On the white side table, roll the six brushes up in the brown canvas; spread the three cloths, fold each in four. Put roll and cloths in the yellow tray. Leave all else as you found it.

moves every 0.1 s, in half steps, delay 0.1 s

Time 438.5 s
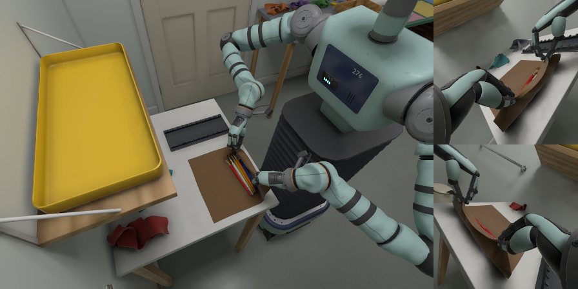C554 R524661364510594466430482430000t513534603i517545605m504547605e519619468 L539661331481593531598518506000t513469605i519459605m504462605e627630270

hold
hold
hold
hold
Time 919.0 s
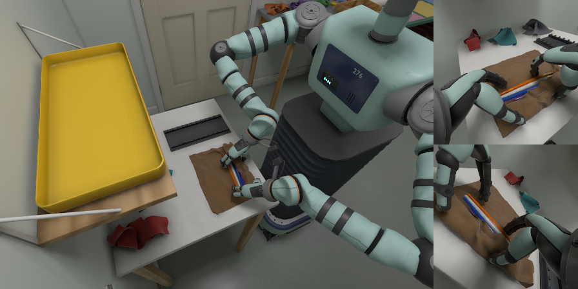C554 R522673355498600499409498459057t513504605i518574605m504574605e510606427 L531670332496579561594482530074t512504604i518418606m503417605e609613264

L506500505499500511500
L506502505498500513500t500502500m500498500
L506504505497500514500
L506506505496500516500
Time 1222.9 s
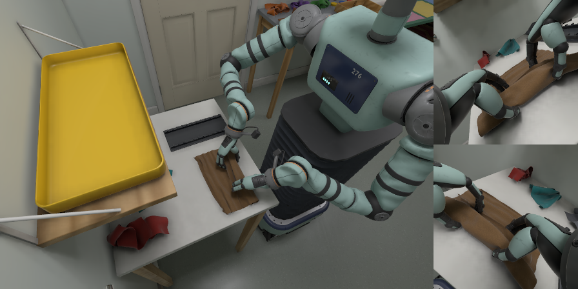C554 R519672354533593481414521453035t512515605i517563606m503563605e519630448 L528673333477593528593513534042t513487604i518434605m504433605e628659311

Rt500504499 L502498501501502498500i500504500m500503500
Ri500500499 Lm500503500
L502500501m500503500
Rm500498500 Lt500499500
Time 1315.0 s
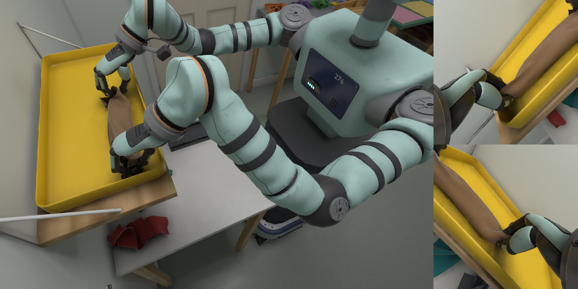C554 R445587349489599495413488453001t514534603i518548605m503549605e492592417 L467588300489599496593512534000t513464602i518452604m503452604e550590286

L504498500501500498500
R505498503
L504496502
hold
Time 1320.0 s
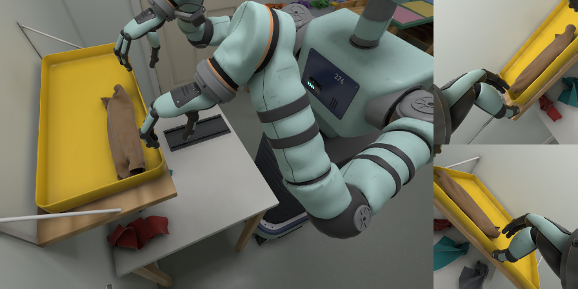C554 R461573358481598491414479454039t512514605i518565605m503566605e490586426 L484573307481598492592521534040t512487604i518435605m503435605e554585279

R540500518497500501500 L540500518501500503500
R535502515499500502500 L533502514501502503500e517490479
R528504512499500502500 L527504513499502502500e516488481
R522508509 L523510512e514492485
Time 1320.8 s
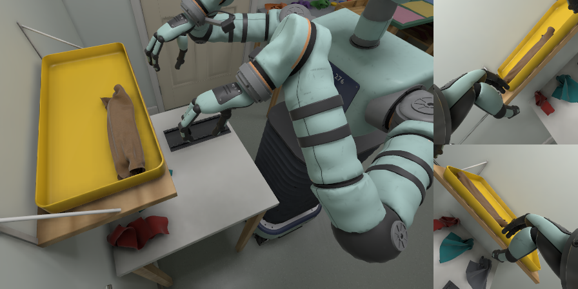C554 R474578364478597488415475454039t512514605i518565605m503566605e490588436 L497578313476597491591526533040t512487604i518435605m503435605e561583271

R518542509e506546510 L517542511499502502500
R518546509500498500500e508554506 L518546509
R517550506499498502500 L516552508
R515554505 L513554509500502500500e508554502
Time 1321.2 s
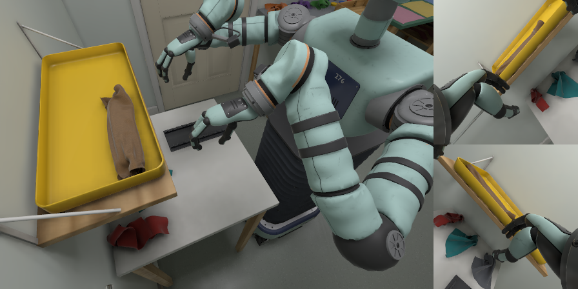C554 R477588366477597487415474454039t512514604i518565605m503566605e492597439 L500588315475596491591527532040t512487604i518435605m503435605e563589269

R513554506500498500500 L513554511e509558504
R513554506 L512554508500502500500e512556504
R511554505 L510554507
R509554504499498502500 L508554506499502502500
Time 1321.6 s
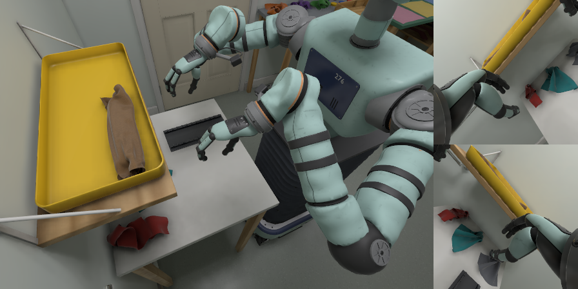C554 R480601367477596487416473453039t512514605i518565605m503566605e495609442 L503601316475596491591527531040t512487604i518435605m503435605e566601270

R507550504 L506550505
R505548503 L504548504
R502548501 L501546503
R498548499499498502500 L499548502499502502500e521544508
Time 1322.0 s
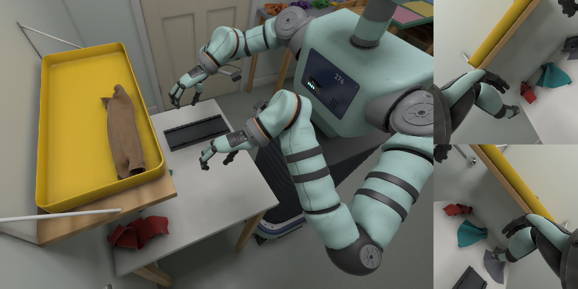C554 R481613368476596486417472452039t512514605i518565605m503566605e500620445 L504613317474596491591528530040t512487604i518435605m503435605e570611270

R496550498 L495550502e522552513
R492552498 L491552500499502502500e523544512
R490554497499498502500 L488554496
R489554495 L488556496499502502500
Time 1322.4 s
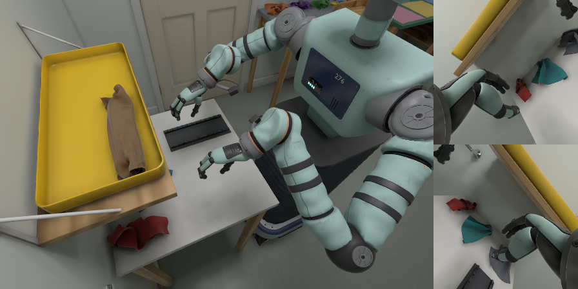C554 R480625367476596486417472451039t512514605i518565605m503566605e506628449 L502625317473596491591528529040t512487604i518435605m503435605e574621272

R487554494499498502500 L486554497
R487552496 L486552497501502503500
R487550496499498502500 L487550496
R487546496 L487546496499502502500
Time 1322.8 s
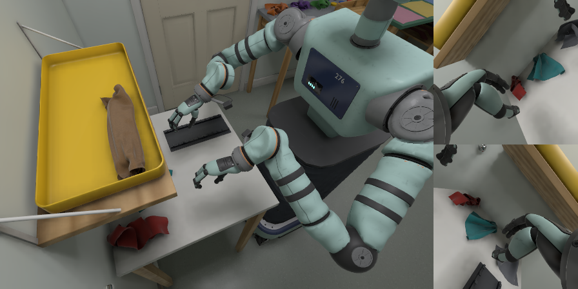C554 R476637366475596485418471450039t512514605i518565605m503566605e510632452 L498638317472596491591529528040t512487604i518435605m503435605e579625273

R487540496499500502500 L487538496
R489534495 L488534496501500503500e504504497
R491524496499498502500 L492526498501500503500e504500497
R493516496 L493516496e502502501
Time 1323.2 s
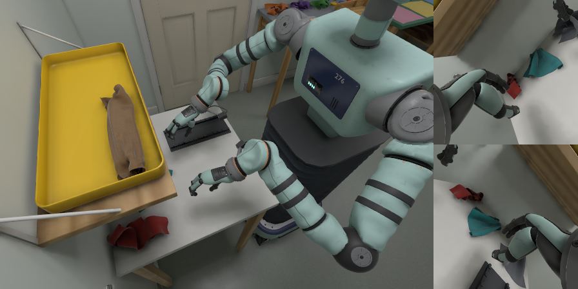C554 R473647365474595484419470450039t512514605i518565605m503566605e513635454 L495647316471595491591530527040t512487604i518435605m503435605e581628273

R498508499 L498506499
hold
L502496501
hold
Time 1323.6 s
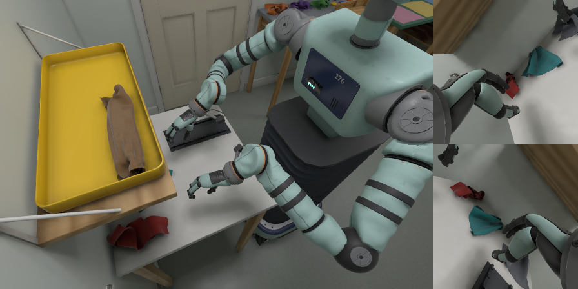C554 R472650364474595484419469449039t512514605i518565605m503566605e513635454 L494650315470595491591531527040t512487604i518435605m503435605e581628273

hold
hold
R500496500 L500496500
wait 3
R498500495501494498500t501504500i500495500m500495500
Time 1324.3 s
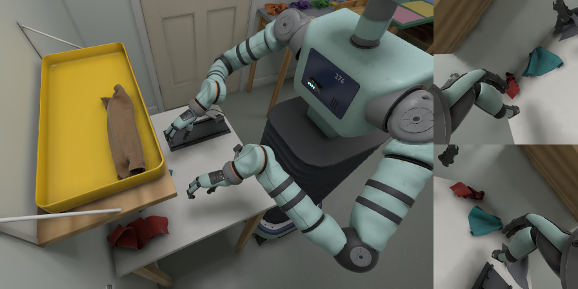C554 R472650364474595484419469449039t512514605i518565605m503566605e513635454 L493650315470595491591531527040t512487604i518435605m503435605e581628273

R496504487504488497500t501506500i500497500m500498500
R493508483506484496500t500503500i500498500m500498500
R491510482507480495500t500503500i500498500m500498500
R490512479508476493500t501509498i499493499m500495499
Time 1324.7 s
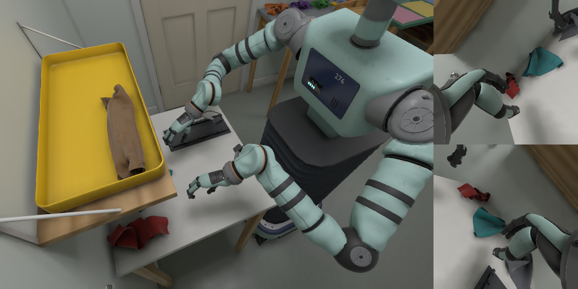C554 R470652361478596485424473441032t513518605i518562605m503563606e511633453 L494650315470595491591531527040t512487604i518435605m503435605e581628273

R490512475508474493500t500503500i500498500m500499500
R488514474508474493500t500498500i500501500
R488516474509472491500
R488516474511472492500
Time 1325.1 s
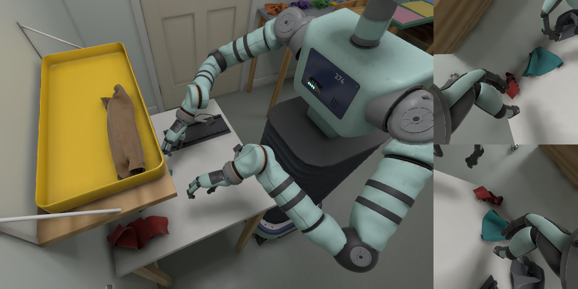C554 R467656355486598488436482425028t513520604i518560605m503561605e506628450 L494650315470595491591531527040t512487604i518435605m503435605e581628273

R488516474510472494500
R488516474508474493500
R488516474508476493500
R491516478507476495500
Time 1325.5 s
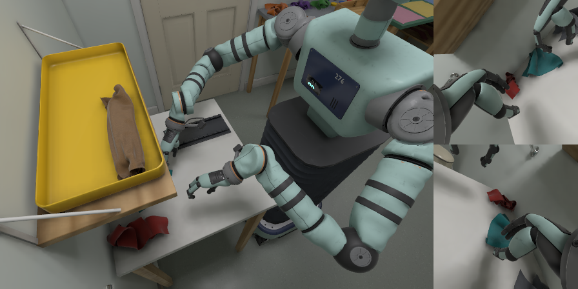C554 R465661350494600494452492412031t513518604i518561605m503561605e502623444 L493650315470595491591531527040t512487604i518435605m503435605e581628273

R493516479507478495500
R494518481507482495500
R496516487504486496500
R497514492503490499500
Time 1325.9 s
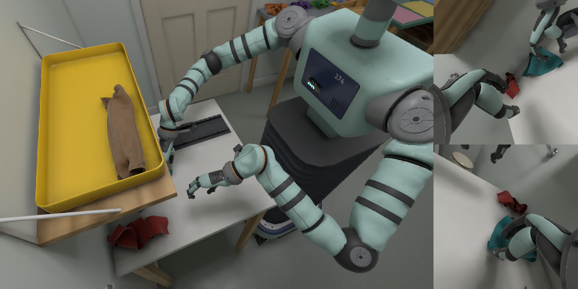C554 R463665345499600499467498406031t513518604i518561605m503561605e500620436 L494650315470595491591531527040t512487604i518435605m503435605e581628273

R499512493503494499500
R501512498
R502512501
R502512501
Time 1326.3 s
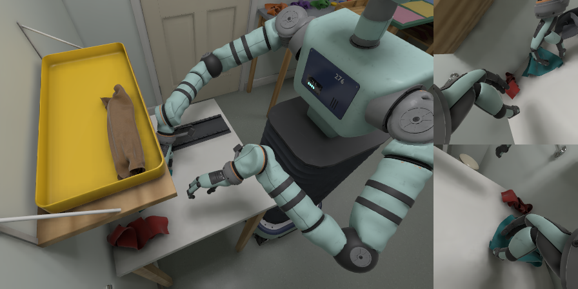C554 R462669344500600500470500405031t513518604i518561605m503561605e500621432 L494650315470595491591531527040t512487604i518435605m503435605e581628273

R502512501
R502510501
R502508501
R502504501
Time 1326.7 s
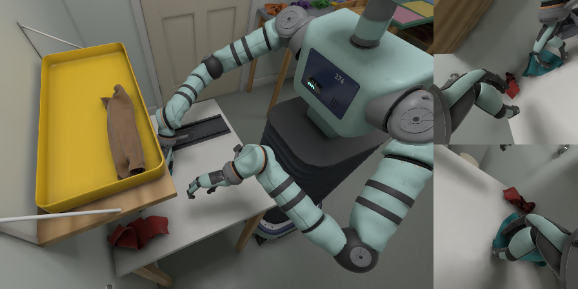C554 R462672344500600500470500405031t513518604i518561605m503561605e501622432 L494650315470595491591531527040t512487604i518435605m503435605e581628273

R502502501
hold
R504498502
hold
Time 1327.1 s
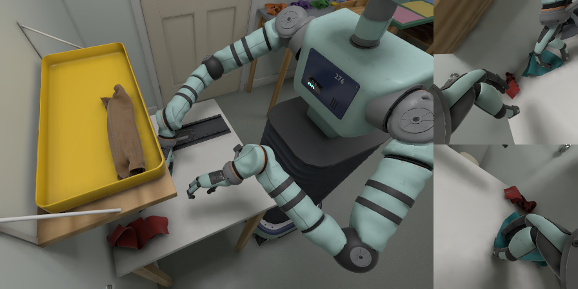C554 R462673344500600500470500405031t513518604i518561605m503561605e501623431 L494650315470595491591531527040t512487604i518435605m503435605e581628273

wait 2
R502498501
R502500501
R502502501
R502502501
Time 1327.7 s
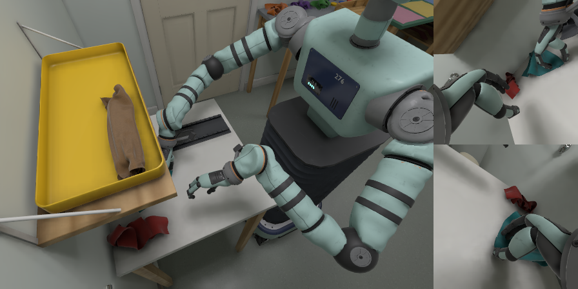C554 R462674344500600500470500405031t513518604i518561605m503561605e501623431 L494650315470595491591531527040t512487604i518435605m503435605e581628273

R502504501
R502502501t500502500i500498500m500497500
Rt500504500i500496500m500495500
hold
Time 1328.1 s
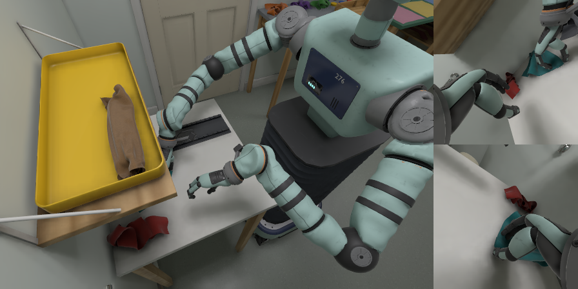C554 R462674344500600500470500405030t513518604i518561605m503561605e501623431 L494650315470595491591531527040t512487604i518435605m503435605e581628273

R503502504t500504500i500496500m500495500
R503502504t500504500i500497500m500496500
Ri500497500m500496500
Rt500504500i500497500m500496500
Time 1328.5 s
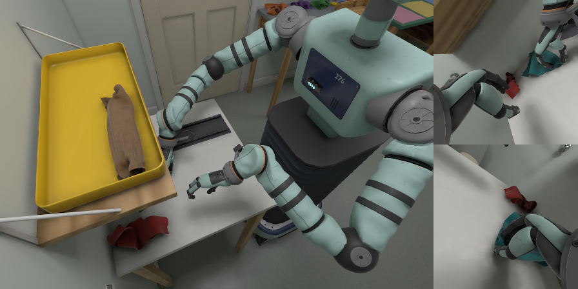C554 R462674344500600500470500405020t513523604i518556605m503555605e501623431 L494650315470595491591531527040t512487604i518435605m503435605e581628273

Rt500504500i500497500m500496500
R502504501t500504500i500497500m500496500
Rt500504500i500497500m500496500
Rt500505500i500497501m500496501
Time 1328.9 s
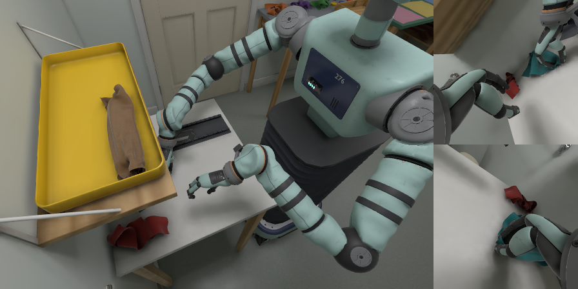C554 R462674344500600500470500405013t513525605i518552605m503551605e501623431 L494650315470595491591531527040t512487604i518435605m503435605e581628273

Rt500506500i500497501m500496501
R502504501t500506499i500496500m500495500
Rt500506500i500495500m500495500
R503504504t499505500i500495500m500495500
